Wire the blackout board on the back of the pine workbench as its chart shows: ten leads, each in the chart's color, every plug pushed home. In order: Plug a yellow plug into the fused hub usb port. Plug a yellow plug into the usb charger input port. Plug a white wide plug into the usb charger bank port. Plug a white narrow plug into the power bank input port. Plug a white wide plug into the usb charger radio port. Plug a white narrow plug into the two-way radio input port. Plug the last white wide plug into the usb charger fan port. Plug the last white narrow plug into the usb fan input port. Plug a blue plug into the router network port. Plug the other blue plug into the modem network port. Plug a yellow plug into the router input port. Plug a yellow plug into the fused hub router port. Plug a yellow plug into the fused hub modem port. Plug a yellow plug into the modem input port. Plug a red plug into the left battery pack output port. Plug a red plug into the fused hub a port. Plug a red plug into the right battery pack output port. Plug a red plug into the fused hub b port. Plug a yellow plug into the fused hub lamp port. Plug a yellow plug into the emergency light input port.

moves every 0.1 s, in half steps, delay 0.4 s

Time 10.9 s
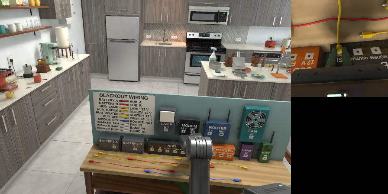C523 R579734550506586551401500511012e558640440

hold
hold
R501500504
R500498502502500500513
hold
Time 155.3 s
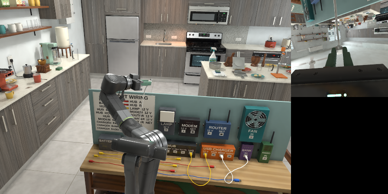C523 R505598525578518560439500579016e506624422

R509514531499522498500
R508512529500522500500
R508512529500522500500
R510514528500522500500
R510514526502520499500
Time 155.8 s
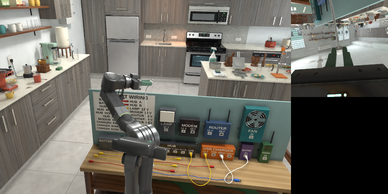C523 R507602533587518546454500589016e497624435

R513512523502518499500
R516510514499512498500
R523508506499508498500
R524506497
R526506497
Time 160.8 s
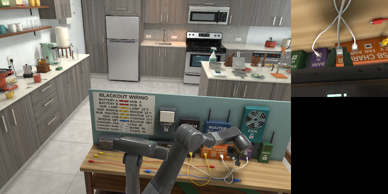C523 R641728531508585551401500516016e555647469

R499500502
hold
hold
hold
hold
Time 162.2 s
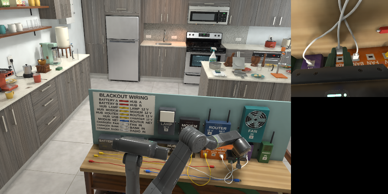C523 R641735535505587550401500511016e557650472

R502496520502500499500
R501496518
R500498516
R500500515
R500500515
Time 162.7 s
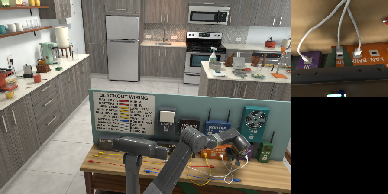C523 R642735543505586550401500511016e559653475

R501500518
R501500516
hold
hold
hold
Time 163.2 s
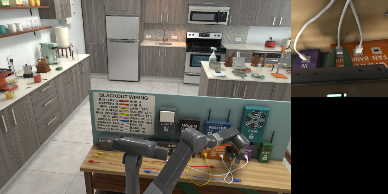C523 R643735546505587550401499511016e560655478

R499498504
R498498501502500499513
hold
hold
hold
hold
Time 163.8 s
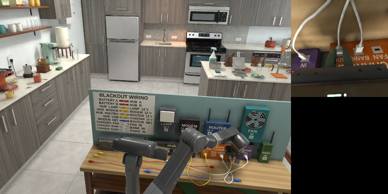C523 R643735547505586550401500511016e560655478

hold
hold
hold
R499498496
hold
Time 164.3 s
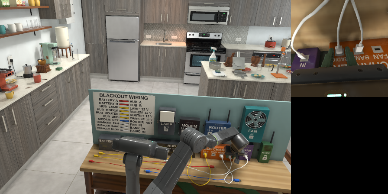C523 R643735547505586551401500511029e560655478

hold
hold
R498488492
R496478487
R495462474
R494454462
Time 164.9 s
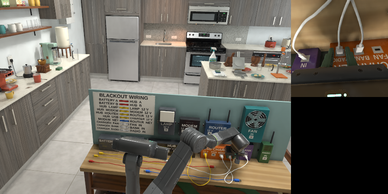C523 R643735547505586551401500511029e560655478

R493452444
R490458428
R488466414
R487476408499500498500
R487482410
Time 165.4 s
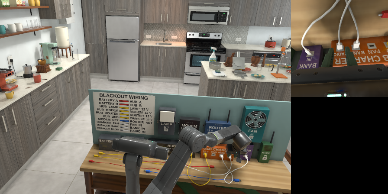C523 R642726539505586551401500511029e556649472

R488482420
R491486440
R494492462
R497496482
hold
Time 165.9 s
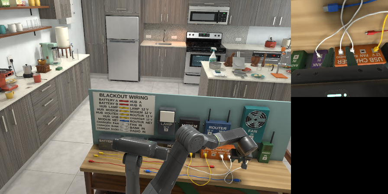C523 R639720516506586551401501511029e550641459

hold
hold
hold
hold
R498500501
hold
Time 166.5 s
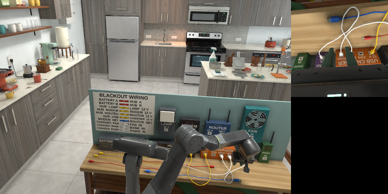C523 R639719511506586551401500511029e549640457

hold
R498498501
hold
B500498500
B501491500
B502477500
B504462500
B505451499
B505445499
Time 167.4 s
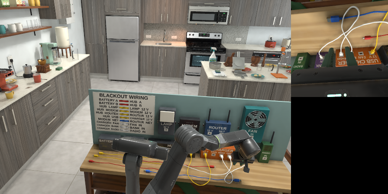C523 R639719511506586551401501511029e549640457

B505444499
B505449500
B504459500
B503473500
B501488499
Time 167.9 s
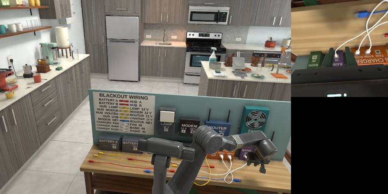C523 R666719510506586551401500512029e576640457

hold
hold
hold
hold
hold
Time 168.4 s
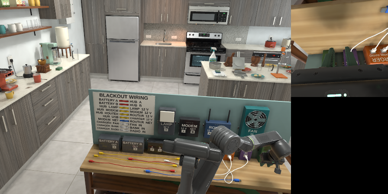C523 R678719510506586551401501512029e588639456

hold
R482500503500496500494
R463500509500490500500
R434500517500482500500
R413502523500476500500
R397504525500472500500
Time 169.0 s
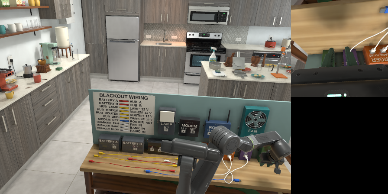C523 R678719510506586551401500512029e589640456

R391504527500470500500
R389504527500470500500
R389504527500470500500
R387504528500470500500
R387504526499470502500
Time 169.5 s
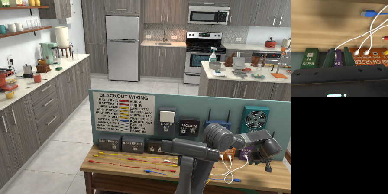C523 R660720515498586551400501494023e580635456

R389504526499470502500
R391504527500470500500
R389504526500470500500
R389504526500470500500
R391504525500468500500
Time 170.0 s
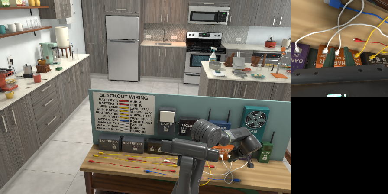C523 R628722523482586547407500465023e564629454

R391504525501468502500
R391504525501470502500
R391504525500470500500
R391504525500470500500
R391504525500470500500
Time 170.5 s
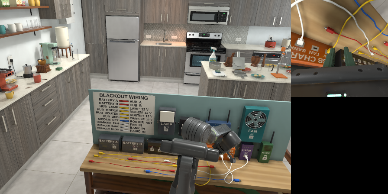C523 R601723529472587541419501442023e555627453

R391506525498470501500
R393506524501470502500
R400512522501472502500
R408520520500474500500
R421528516500476500500
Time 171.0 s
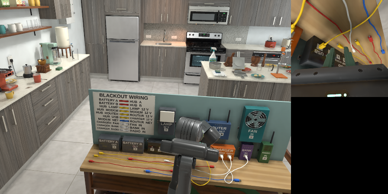C523 R572725536461587531438501422023e547626453

R437532514501478502500
R457528508501484502500
R473518506501492502500
R486508502500496500500
hold
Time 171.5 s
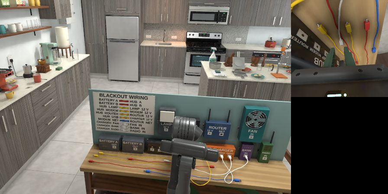C523 R545730542454587519462500408023e543627460

hold
hold
R496512501
R490526503500502500500
R490536503500504500500
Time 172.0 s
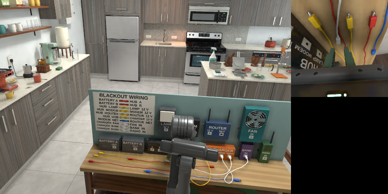C523 R540734544453587516468500405023e542628463

R492538502
R494530502
R498518501
R499508498
hold
R501502498500502500477
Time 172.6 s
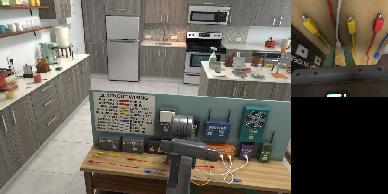C523 R538741544453587517466500406023e542629467

hold
R499502498500500500500
hold
hold
hold
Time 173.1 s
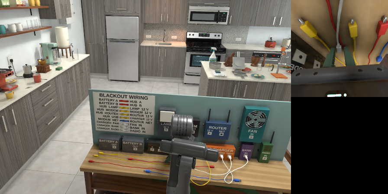C523 R538743545453586517465500406023e542630469

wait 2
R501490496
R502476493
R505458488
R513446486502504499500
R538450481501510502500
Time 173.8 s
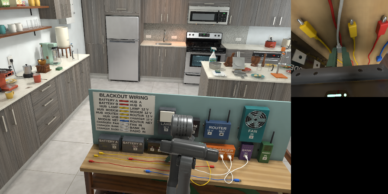C523 R538743544453586517465500406012e542630469

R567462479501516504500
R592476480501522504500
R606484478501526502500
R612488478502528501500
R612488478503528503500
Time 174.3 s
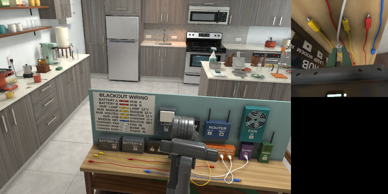C523 R546731540453586521459500409013e543627458

R612488478503528503500
R612488478502528501500
R612488478502528501500
R613490480502526501500
R613490480502526501500
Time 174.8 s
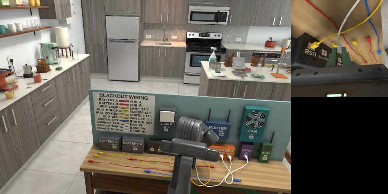C523 R576728535457583535437500422012e550627455

R613492482502528501500
R615496486502528501500
R614500490500528500500
R615502494499528498500
R615502496499528498500
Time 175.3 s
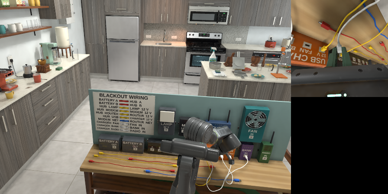C523 R606725530466582546420500440012e561629456

R617504496500528500500
R617504496500528500500
R615504496501528498500
R613504497501528498500
R615504496499528498500
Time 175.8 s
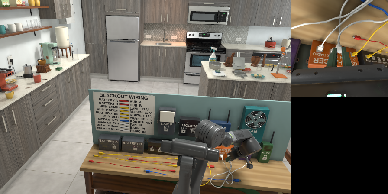C523 R638726528478582554407499463012e576635460

R617504496500528500500
R617504496502528499500
R615504496501528498500
R608508498499528498500
R595512504499524498500
